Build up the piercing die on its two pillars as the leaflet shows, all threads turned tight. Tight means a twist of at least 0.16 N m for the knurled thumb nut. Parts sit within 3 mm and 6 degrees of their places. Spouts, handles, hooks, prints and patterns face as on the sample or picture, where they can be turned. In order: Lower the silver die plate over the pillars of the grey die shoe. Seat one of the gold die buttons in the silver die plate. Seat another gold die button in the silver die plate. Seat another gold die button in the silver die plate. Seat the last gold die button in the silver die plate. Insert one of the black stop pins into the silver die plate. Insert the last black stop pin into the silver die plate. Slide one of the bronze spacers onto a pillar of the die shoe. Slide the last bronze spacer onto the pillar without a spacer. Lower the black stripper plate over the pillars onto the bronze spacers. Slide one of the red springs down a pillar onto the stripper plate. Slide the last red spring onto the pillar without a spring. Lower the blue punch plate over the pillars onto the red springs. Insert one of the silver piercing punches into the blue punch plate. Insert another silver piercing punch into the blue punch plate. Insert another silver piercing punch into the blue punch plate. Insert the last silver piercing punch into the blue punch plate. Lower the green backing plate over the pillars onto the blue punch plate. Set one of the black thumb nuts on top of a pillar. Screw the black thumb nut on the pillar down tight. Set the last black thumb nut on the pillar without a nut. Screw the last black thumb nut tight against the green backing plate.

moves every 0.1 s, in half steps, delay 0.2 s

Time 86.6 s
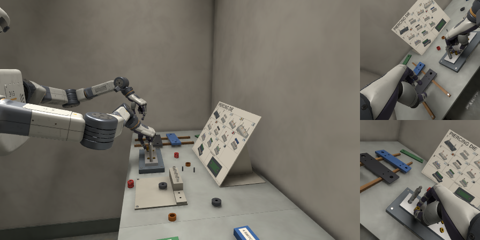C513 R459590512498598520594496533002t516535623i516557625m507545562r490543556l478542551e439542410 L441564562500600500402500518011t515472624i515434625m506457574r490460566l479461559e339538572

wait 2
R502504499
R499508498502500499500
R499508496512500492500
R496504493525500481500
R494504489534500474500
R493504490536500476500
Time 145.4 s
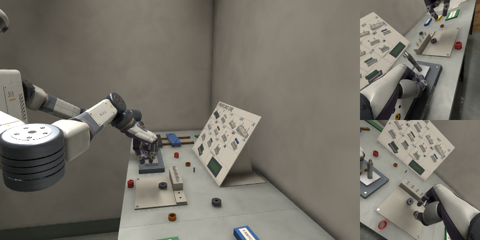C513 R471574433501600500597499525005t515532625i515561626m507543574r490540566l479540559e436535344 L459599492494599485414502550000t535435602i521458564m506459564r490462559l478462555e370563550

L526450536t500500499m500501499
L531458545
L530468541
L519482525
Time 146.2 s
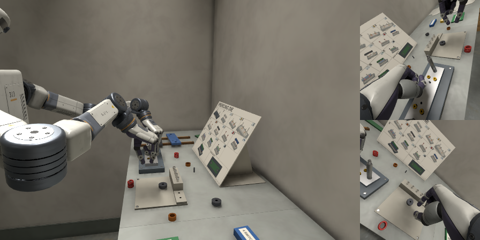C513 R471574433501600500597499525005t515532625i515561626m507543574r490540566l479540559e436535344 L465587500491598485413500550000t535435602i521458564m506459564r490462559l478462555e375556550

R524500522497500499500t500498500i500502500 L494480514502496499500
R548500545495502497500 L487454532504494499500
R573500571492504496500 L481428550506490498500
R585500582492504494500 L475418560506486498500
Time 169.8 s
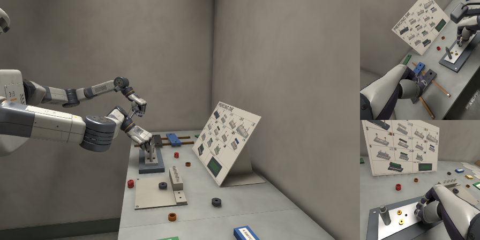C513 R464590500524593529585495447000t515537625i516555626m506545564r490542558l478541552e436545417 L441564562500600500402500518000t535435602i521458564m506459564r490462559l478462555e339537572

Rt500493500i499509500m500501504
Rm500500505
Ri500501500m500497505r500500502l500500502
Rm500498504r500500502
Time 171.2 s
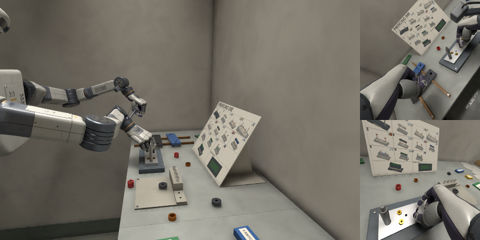C513 R464586500524593529585495447004t515533623i516561624m507544572r490540565l479539558e436544417 L441564562500600500402500518000t535435602i521458564m506459564r490462559l478462555e339537572

R501484504478480505500t500503499i500496499m500500497r500500497l500500498e506462511
R501492504473476507500t500497501i500502501m500500501r500500501l500500501e502470512
R504494505473474507500
R501494504471474507500i499504501m500500502
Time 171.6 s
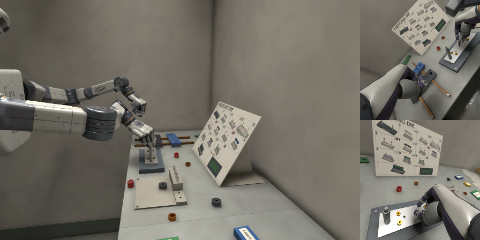C513 R464583500518597519591491459004t515533624i516561625m506543572r490540564l479539558e437536418 L441564562500600500402500518000t535435602i521458564m506459564r490462559l478462555e339537572

R501494504471474507500m500500501
R502494506473474507500
R502496506473474507500
R502498506473474507500
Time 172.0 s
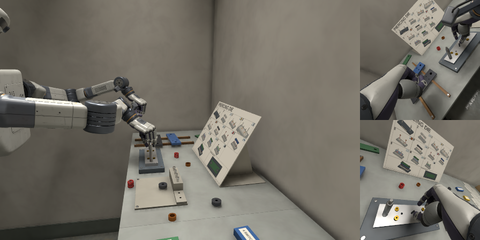C513 R464582500512599505596490475008t515530625i515563625m506543574r490540566l479539559e437532421 L441564562500600500402500518000t535435602i521458564m506459564r490462559l478462555e339537572

R499498504471474507500
R501500504471474507500
R499506504477478505500
R501514504484486503500
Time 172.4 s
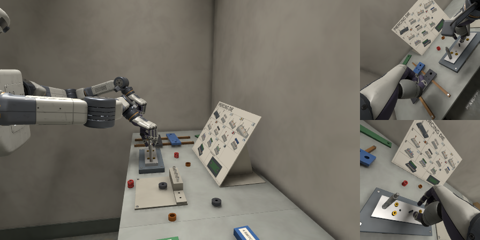C513 R464582500507599486600492496008t515530625i515563625m506543574r490540566l479539559e435529424 L441564562500600500402500518000t535435602i521458564m506459564r490462559l478462555e339537572

R501516502
R500512500496498501500
hold
R500500500
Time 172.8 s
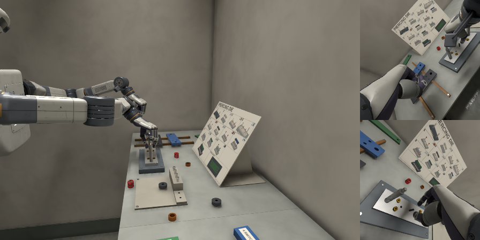C513 R464584500507598481600493501008t515530625i515563625m506543574r490540566l479539559e434530426 L441564562500600500402500518000t535435602i521458564m506459564r490462559l478462555e339537572

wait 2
R500508500
R502518499
R501526497
R500526500t500501500i500499500
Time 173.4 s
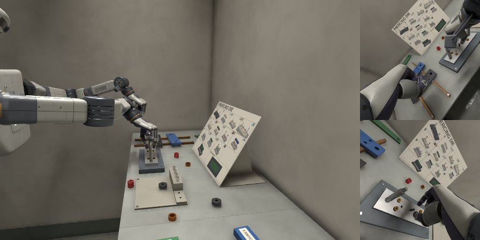C513 R464586500507598481600493501008t515530625i515563625m506543574r490540566l479539559e434530426 L441564562500600500402500518000t535435602i521458564m506459564r490462559l478462555e339537572

R500520500t500506499i500496499m500500499r500500499l500500499
R500512500t500503500i500497500m500500501r500500501l500499500
Rt500504499i500497499m500500499r500500499
R500502500t500499500i500502500m500500501r500500501l500500501
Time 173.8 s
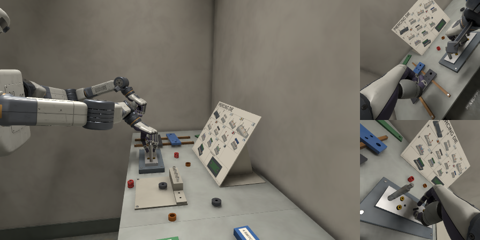C513 R464590500507598481600493501003t515534624i516560625m506543574r490540566l479539559e434533427 L441564562500600500402500518000t535435602i521458564m506459564r490462559l478462555e339537572

Rt500504499i500497499m500500499r500500499l500501499
Rt500503501i500498501m500500501r500500501l501500500
Ri500498501
Rt500503501i500498501
Rt500505500i501495500
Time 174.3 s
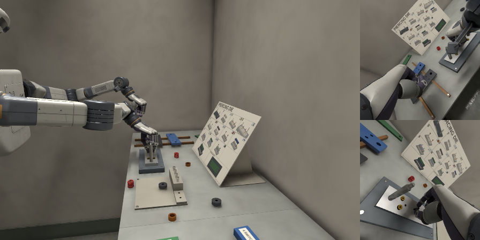C513 R464590500507598481600493501000t515537625i516558625m506543574r490540566l479539559e434533427 L441564562500600500402500518000t535435602i521458564m506459564r490462559l478462555e339537572

Rt500506500i501495500
Rt500504499i500497499
Rt501508497i501493497m500500498r500500498l500501498
Rt501508496i501492496m500500497r500500497l500500497
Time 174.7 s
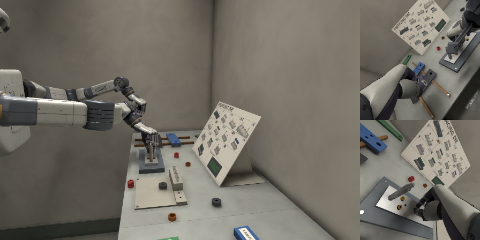C513 R464590500507598481600493501000t515539625i516557626m506543574r490540566l479539560e434533427 L441564562500600500402500518000t535435602i521458564m506459564r490462559l478462555e339537572

Rt501509497i502491497m500500497r500500497
Rm500500497r500500497l501500497
Rm500500497r500500497
hold
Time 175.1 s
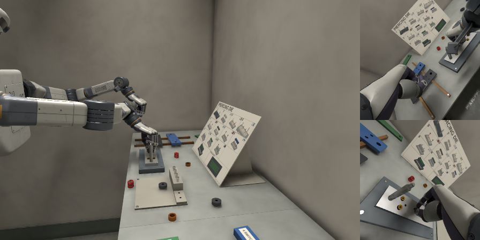C513 R464590500507598481600493501000t515540625i517556626m506544570r490540562l479539556e434533427 L441564562500600500402500518000t535435602i521458564m506459564r490462559l478462555e339537572

Rm500500497r500500497l500501498
R500496500
R500486500m500500497r500501498l500501498
R499478503503496497500
R496474508510492493500
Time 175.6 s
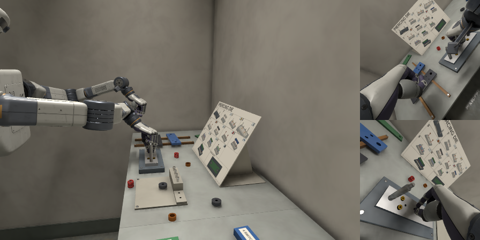C513 R464590500507598481600493501000t515540625i517556626m507544567r490540559l479540553e434532427 L441564562500600500402500518000t535435602i521458564m506459564r490462559l478462555e339537572

R492478515517488486500m500501498r499501499l500501499
R490484522523484480500e511518475
R487492525526480477500e511530469
R487498523527480479500e509536470
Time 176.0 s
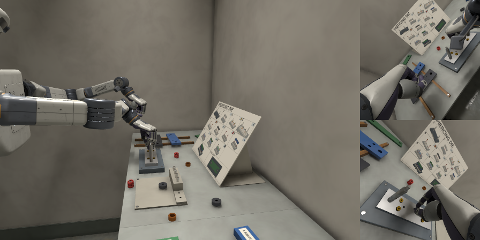C513 R464585503516598490599485506000t515540625i517556626m507545564r490541558l479541552e436532423 L441564562500600500402500518000t535435602i521458564m506459564r490462559l478462555e339537572

R490506516520484483500e505534475
R495514510e498534486
R497518505505496496500e496526495
Re497516499
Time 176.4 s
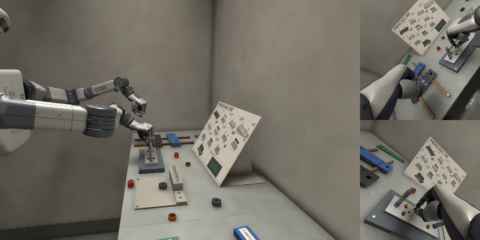C513 R462585507527596505595472514000t515540625i517556626m507545564r490541558l479541552e437538418 L441564562500600500402500518000t535435602i521458564m506459564r490462559l478462555e339537572

hold
R500500500
hold
R500502500t502509497r500501499
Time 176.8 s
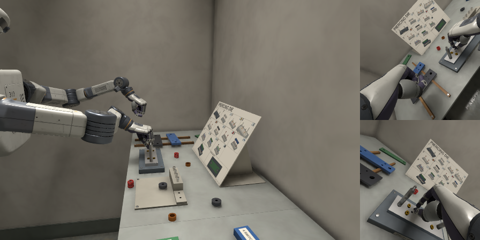C513 R462587508527596507595472514000t515540625i517556626m507545564r490541558l479541552e436541418 L441564562500600500402500518000t535435602i521458564m506459564r490462559l478462555e339538572

R498510501499502498500
R496518499
R496518499501500496500
R497514499501500497500
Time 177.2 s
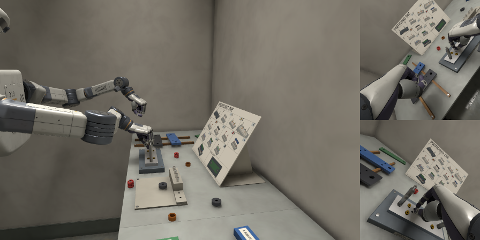C513 R462589508528596506595471513000t516540625i517556626m507545564r490542557l479542552e436541419 L441564562500600500402500518000t535435602i521458564m506459564r490462559l478462555e339538572

R497508497
R496504495497500503500
R500500500486500509500
R506498506474500517500
